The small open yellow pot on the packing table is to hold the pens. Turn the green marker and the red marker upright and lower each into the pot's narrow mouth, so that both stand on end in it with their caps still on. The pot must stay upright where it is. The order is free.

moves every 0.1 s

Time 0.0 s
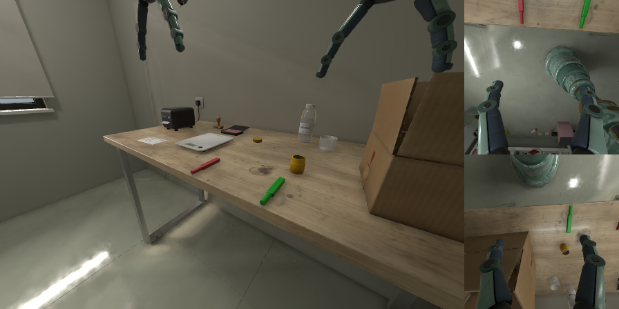C521 R537499300500600500419500558084t500451596i500549597e579464253 L472491318500600500581500441083t500550596i500451597e416450289

R500499498 L500499498
L500500499
L499501502500498499500
L497504507499496496500e497512505
L496509512499495494500e494522508
L495515516498493493500e494528510
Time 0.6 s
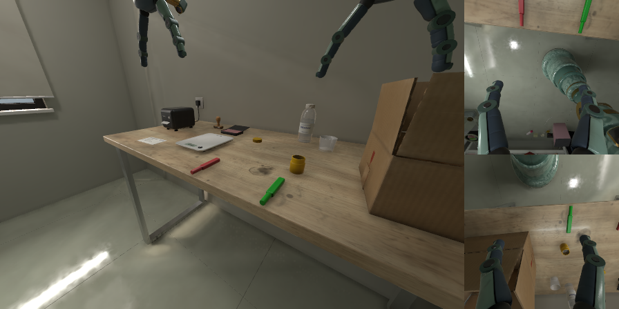C521 R537498300500600500419500558084t500451596i500549597e578464253 L471493322505600498583495445083t500550596i500451597e414455290

L497521520497491492500e495536513
L500527522495491491500e499544517
L505535523494492492500e504550520
L513541521493493493500e513551523
L523545519492495495500e522553525
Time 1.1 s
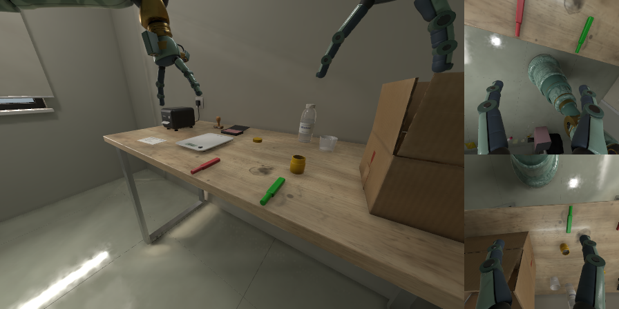C521 R537499300500600500419500558084t500450596i500549597e579464253 L473510334520597491589477459083t500550596i500451597e415478299

L533548515492497498500e531550526
L544546510494500501500e541544527
L551542504496503503500e548538525
L555537499498506505500e553530523
L557531495500508507500e556521520
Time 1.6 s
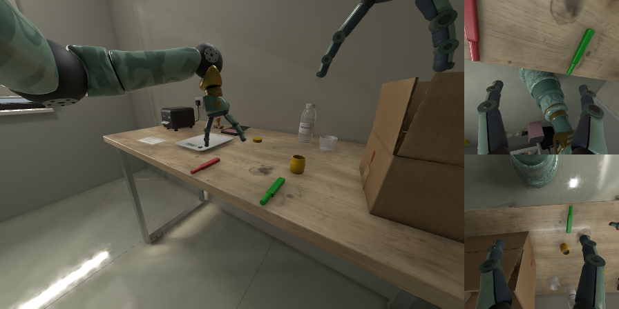C521 R537499300500600500419500558084t500451596i500549597e579464253 L496534339518596480588475460083t500550596i500451597e437500312

L555523493503509509500e557514516
L550516492506509509500e554508511
L544510491507508508500e548501508
L537506492507507507500e541498505
L528503493507506506500e533498502
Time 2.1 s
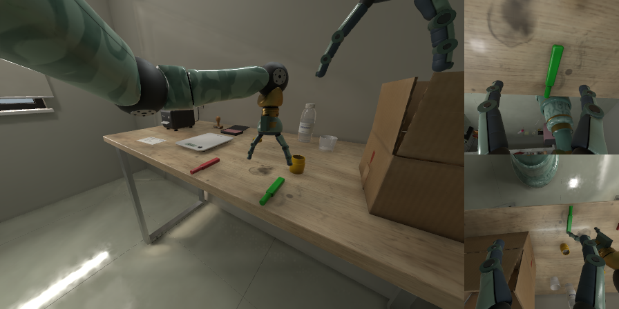C521 R537498300500600500419500558084t500450596i500549597e578464253 L521542336499599487584494446083t500550596i500451597e463503318

L519500495505504504500e524498501
L511499496503502502500
L504499498
hold
hold
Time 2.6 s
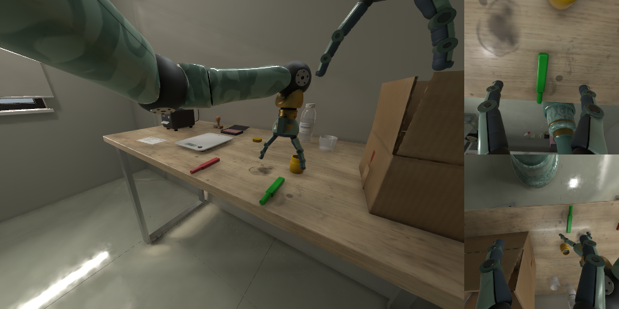C521 R536498300500600500419500558084t500451596i500549597e578464253 L527543335495600493582500442083t500550596i500451597e469502318

hold
hold
hold
L500499498
L500498497
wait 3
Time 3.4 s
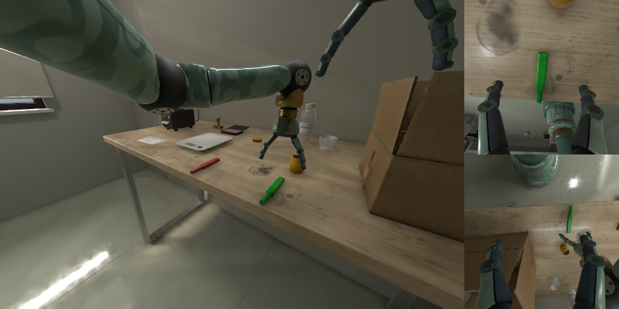C521 R536498300500600500419500558084t500450596i500549597e578464253 L527542335495600493582500442083t500550596i500451597e469502318

L500505499500501500500t500491500i500512500
L500511498t500488500
L500514498501502500500t500489500i500511500
L500516499t500491499i500510499
L500518499t500493500i500511500
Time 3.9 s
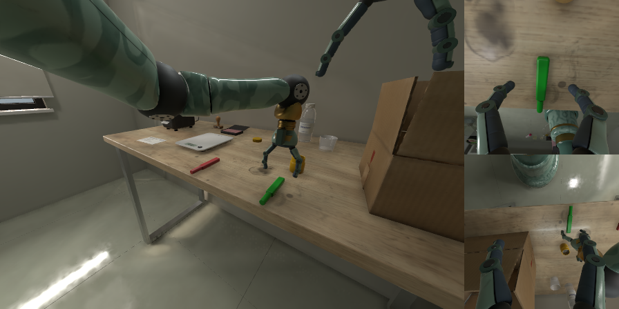C521 R536498300500600500419500558084t500450596i500549597e578464253 L527549335495600493580500440059t500535596i500466597e469505317

L500517498t500494500i500511500
L500514498t500495500i500512500
L500512498t500494500i500512500
L499508499t500493500i500512500
L500505499t500493500i500512500
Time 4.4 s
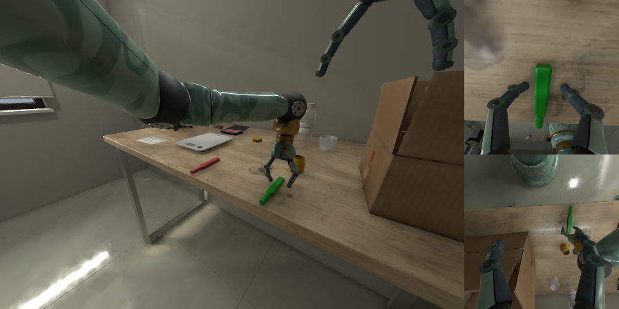C521 R536498300500600500419500558084t500450596i500549597e578464253 L527556335495600493580500440033t500526597i500482597e469508316

L500502499t500492500i500506500
Lt500488500i500505500
Li500502500
Lt500496499i500510497
Lt500496500i500501500
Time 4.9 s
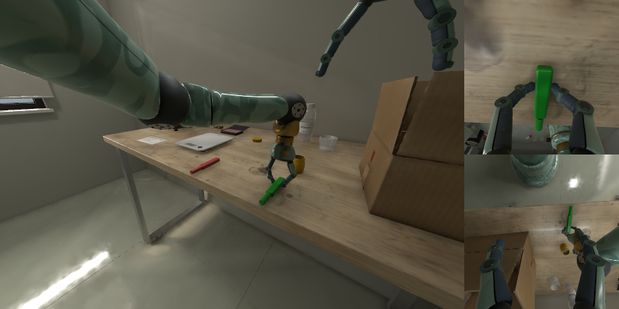C521 R536498300500600500419500558084t500450596i500549597e578464253 L527557335495600493580500440015t500516597i500489597e470508316

Lt500493498i500509497
Lt500485495i500515493
Lt500483492i500523487
Lt500487494i500520489
Lt500489495i500518491
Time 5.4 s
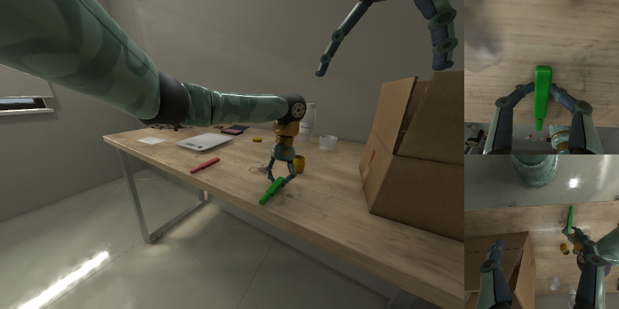C521 R536498300500600500419500558084t500450596i500549597e578464253 L527557335495600493580500440013t500513596i500489597e470508316

Lt500490496i500517492
Lt500489496
L500497498t500488495i500518491
L500489498
L500477499501501499500
L500464500506504492500
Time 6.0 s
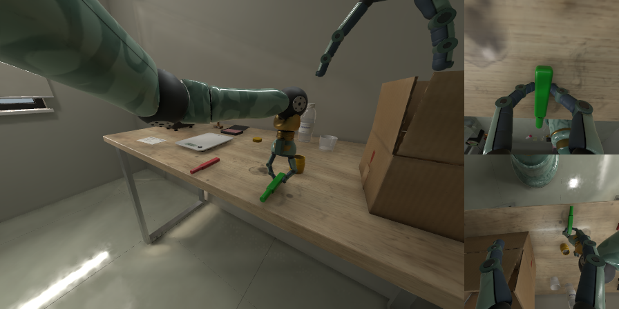C521 R536498300500600500419500558084t500450596i500549597e578464253 L527552335496600494580500440013t500513596i500489597e469507317

L500455501511506484500
L499455503513507481500e471484504
L500459504513508481500
L502465505513508480500
R501500499 L503470506513507480500
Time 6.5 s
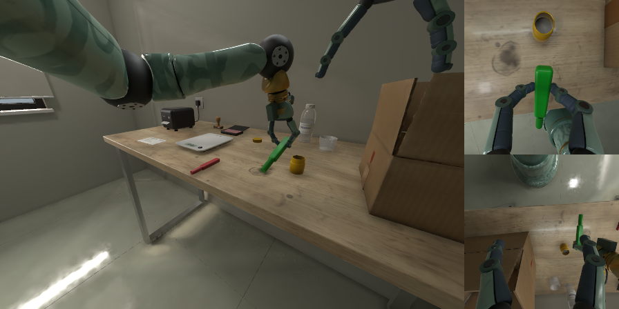C521 R537499300500600500419500558084t500450596i500549597e578464253 L528531337529595515569490429013t500513596i500489597e454500318

L503474507514507481500
L504478508514507481500
L505482509513508480500
L506486509513508480500
L507490510514507481500
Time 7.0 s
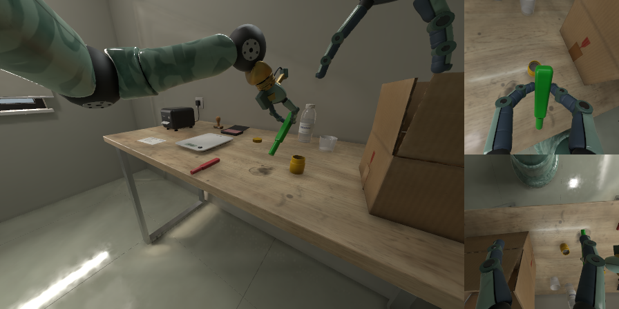C521 R537499300500600500419500558084t500450596i500549597e578464253 L531520343563572529554486417013t500513596i500489597e443500315

L508493510514507481500
L509496509513507480500
L511499509513507480500
L513502509513508480500
L514503508513508481500e507506501
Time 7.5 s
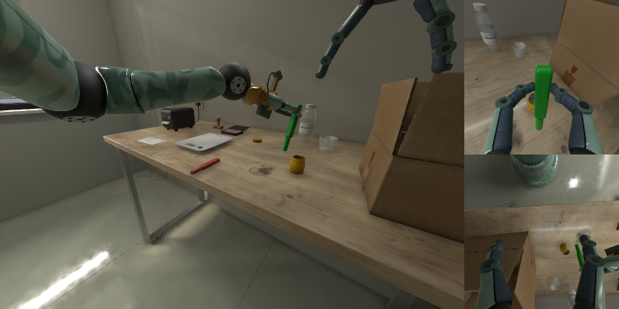C521 R537499300500600500419500558084t500450596i500549597e578464253 L537518349587536532538491408013t500513596i500489597e440505312

L514504506512507483500e509498505
R500499498 L513504505510505485500
L512505505507503490500
L512505504504502494500
L509502500502501497500
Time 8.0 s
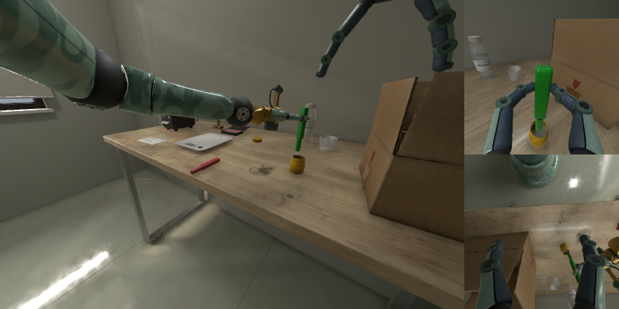C521 R537498300500600500419500558084t500451596i500549597e578464253 L544521353595511528528499404013t500513596i500489597e446500316

hold
hold
L500499498
hold
hold
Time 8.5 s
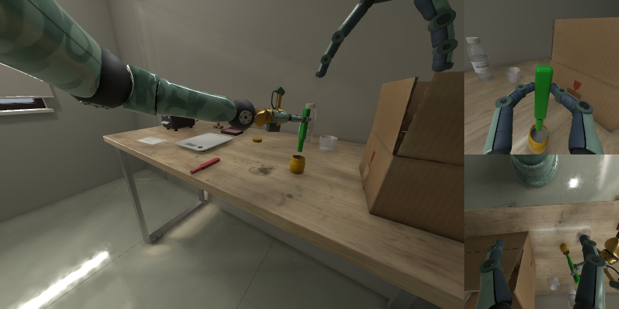C521 R537498300500600500419500558084t500450596i500549597e578464253 L545521353596510528528499404013t500513596i500489597e447500316

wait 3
L501499497
hold
hold
L500499497
hold
L500502497
L501507497
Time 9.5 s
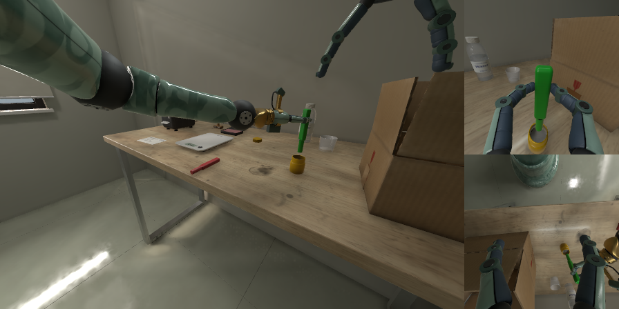C521 R537498300500600500419500558084t500450596i500549597e578464253 L545522353596510528528499404013t500513596i500489597e447501316

L501512497500499499500
L501515498
L500516498
L500516498501500500500
L500515497
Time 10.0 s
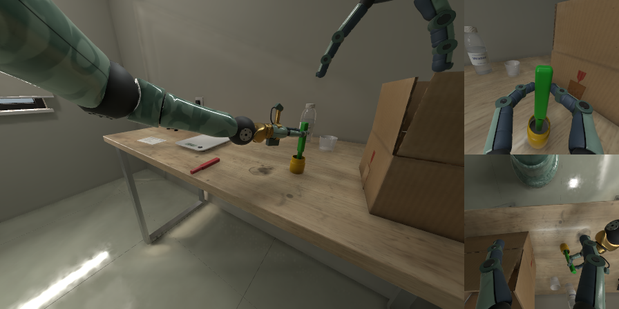C521 R537498300500600500419500558084t500450596i500549597e578464253 L545531353595509529529499404013t500513596i500489597e449504316

L501513497
L501510498
L501507499500500501500
L501505499
L501503498
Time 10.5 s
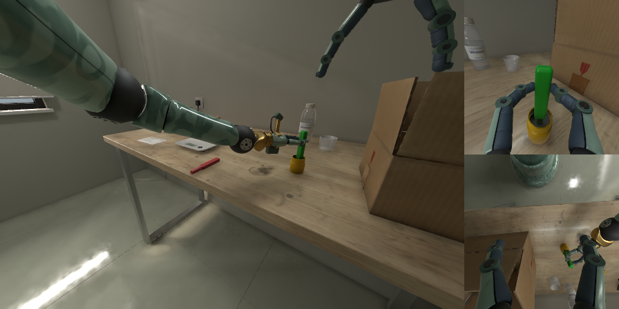C521 R537498300500600500419500558084t500450596i500549597e578464253 L545536353595509529529499404013t500513596i500489597e452506315

hold
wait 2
Lt500494498i500509497
Lt500499500i500501500
Lt500502500i500498500
Lt500504500i500496500
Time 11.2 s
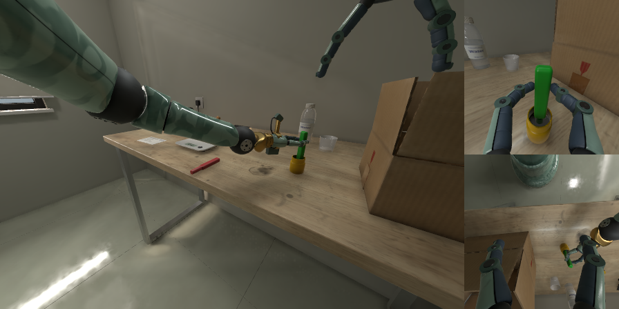C521 R537498300500600500419500558084t500450596i500549597e578464253 L545536353595509529529499404017t500515597i500487597e452506315

Lt500505500i500496500
Li500497500
Lt500501500i500496500
hold
hold
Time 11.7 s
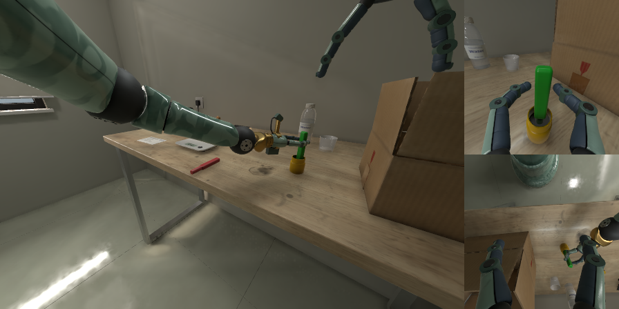C521 R537498300500600500419500558084t500450596i500549597e578464253 L545536353595509529529499404025t500519597i500483597e452506315

hold
hold
hold
hold
L493497496499500501500t500508500i500492500
